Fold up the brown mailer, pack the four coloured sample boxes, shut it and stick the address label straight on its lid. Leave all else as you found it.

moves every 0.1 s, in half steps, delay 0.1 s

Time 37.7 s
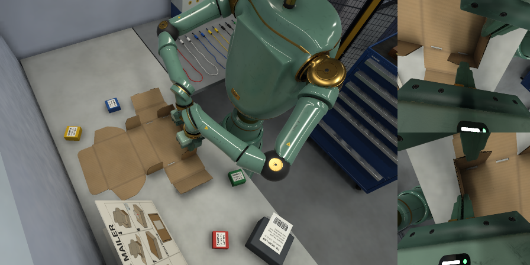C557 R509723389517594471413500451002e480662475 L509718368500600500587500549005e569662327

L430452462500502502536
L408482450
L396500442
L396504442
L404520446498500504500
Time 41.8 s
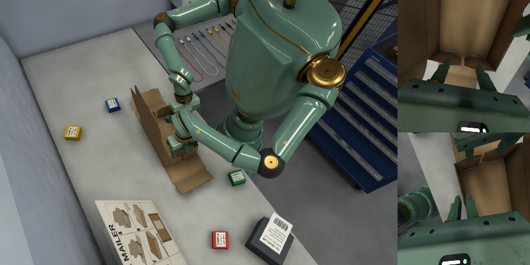C557 R507711391517594470412501453013e476655479 L501718364499600500588501548061e566662330

R426492576506534482500
R426496578506536482500
R426496578506536484500
R428496574506536484500
R426496576506536484500
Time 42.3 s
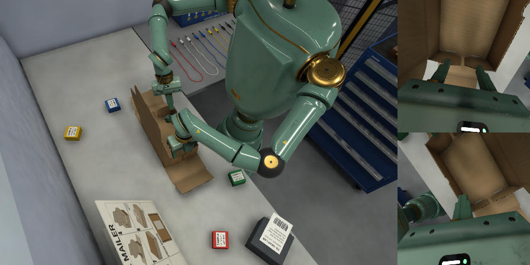C557 R487707411521592468403517485000e474650502 L501718364499600500588501548061e566662329

R426496576506534484500
R432498570506534484500
R438502562506536484500
R446508552506536484500
R454514542506536484500
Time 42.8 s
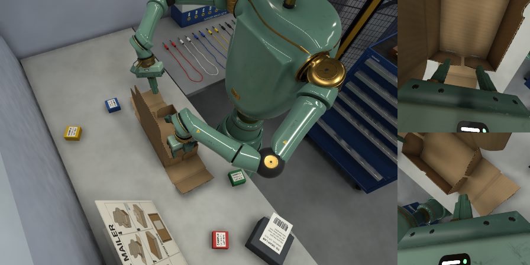C557 R469706430524590465407532517000e477647518 L501718364499600500588501548061e566662329

R462518534506536484500
R466520530506536484500
R468522528506534484500
R466522526506534484500
R466520526506536484500
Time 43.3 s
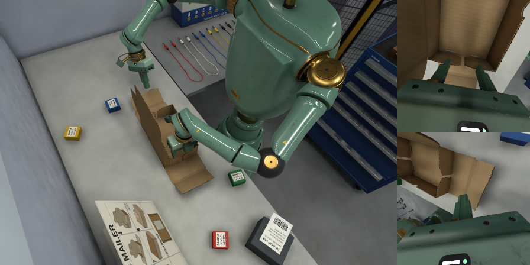C557 R459710440526589461423543547000e479647523 L501718364499600499588501548061e566662329

R468520528506536484500
R468524528506536484500
R468528526506536484500
R478548512504528488500
R498580492502516494500
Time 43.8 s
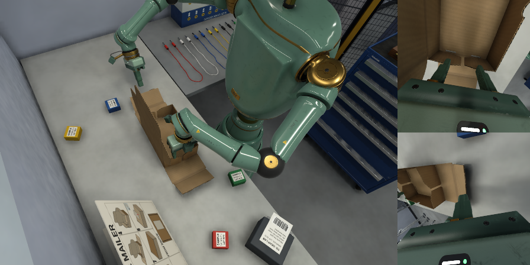C557 R450716447526587458449550570000e480648524 L501718364499600499588501548061e566662329

R508580484502506498500e498532472
R506544488
hold
R500502500
hold
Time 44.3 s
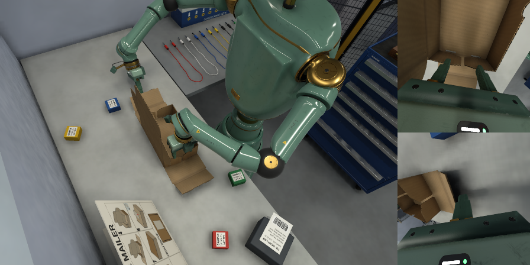C557 R450729445526586457456550575000e480654520 L501718364499600500588501548061e566662329

R506500488
R516500470
R522492456
R524480452
R522472458498500500500
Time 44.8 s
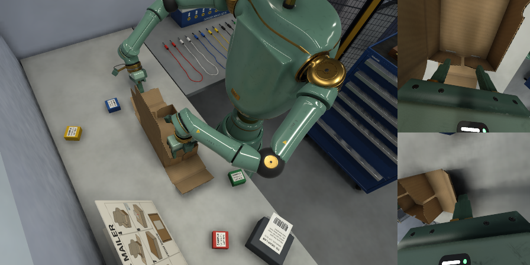C557 R453729440525587457456550575000e479654518 L501718364499600499588501548061e566662329

R518472466494500496500
R516474472490500494500
R514472472486500492500
R514470472482504494500
R516468470478508498500
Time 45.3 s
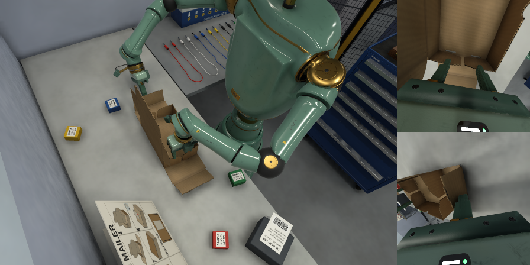C557 R458722432528583452458556572000e478653517 L501718364499600499587501548061e566662329

R518474470476512504528
R520486466476514506500
R520496462480514508540
R522498458486514512530
R522500462494512514515
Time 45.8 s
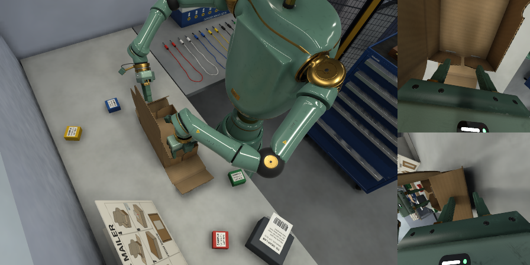C557 R463717424520573434463568564049e481655523 L501718364499600499588501548061e566662329

R518506466504510516500
R514510470510508516500e484488474
R512510470514506518500e484490470
R510508474514506518500
R510506478514508520500
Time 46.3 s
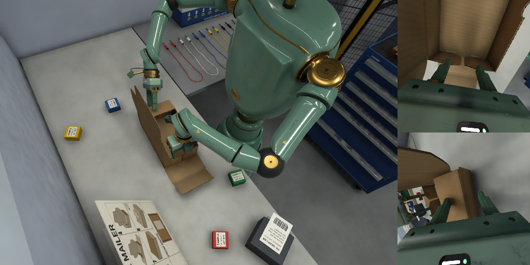C557 R467718415503576435460561569064e479654519 L501718364499600500588501548061e566662329

R508504480514508522495
R510504480512506522500
R508504482512506522492
R506504486512506522500
R504504488514506524496
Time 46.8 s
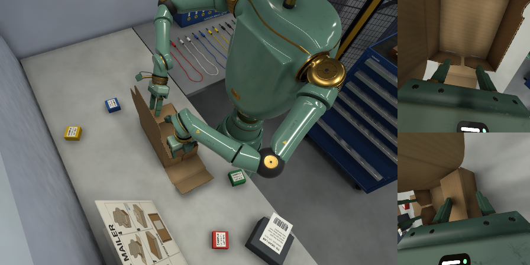C557 R470718410484581444455545577056e478657512 L501718364499600500588501548061e566662330

R504506490514506524500
R504506492514504520495
R504510494516502516500
R502512496518500512500
R500516498520500510500e494498460
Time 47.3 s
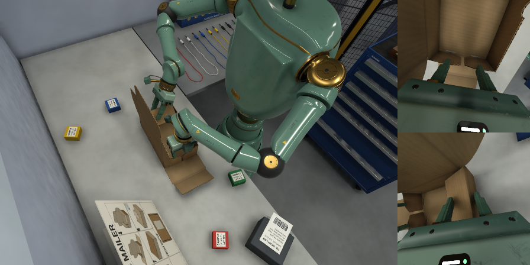C557 R471719408466583455451526583048e478660504 L501718364499600500588501548061e566662330

R500520498524500512496
R500526498528500514500
R500526498524500512500
R500516498514500506500
hold
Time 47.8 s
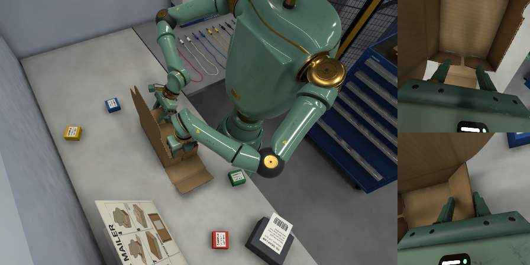C557 R471724408456586472450502586044e478662492 L501718364499600500588501548061e565662330

hold
R500516500
R498530502500500500497
R498530504
R496522504500500500496
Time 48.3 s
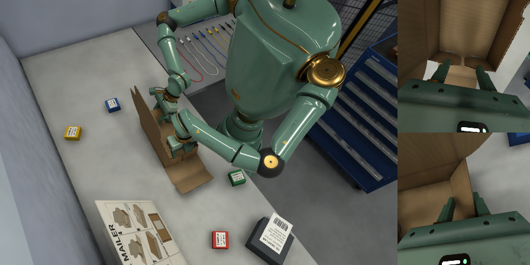C557 R471727408455586474450500587042e478663491 L501718364499600500588501548061e565662330

R494514508
R492510512500500500490
R492512514500500500488
R492518512500500500490
R494524510500500500490
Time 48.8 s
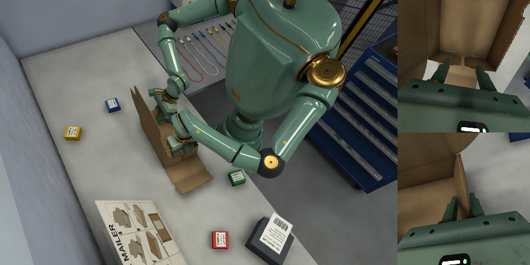C557 R470730410456586474450500587028e479664493 L501718364499600500587501548061e566662330

R496528508500498500490
R496530506
R498528504500498502492
R498526502498500502492
R500526500498498502495
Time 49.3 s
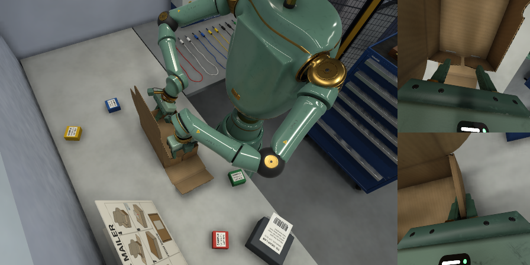C557 R469731412456586475450500587011e479664494 L501718364499600499587501548061e565662330

R500524498498498502495
hold
hold
hold
hold
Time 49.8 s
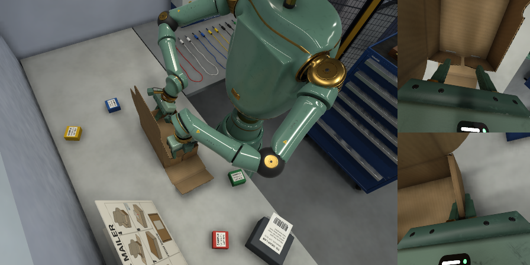C557 R469731412457586475450500587008e479664494 L501718364499600499587501548061e565662330

R500526498
R500526498498500502515
hold
hold
R498520498498500504487
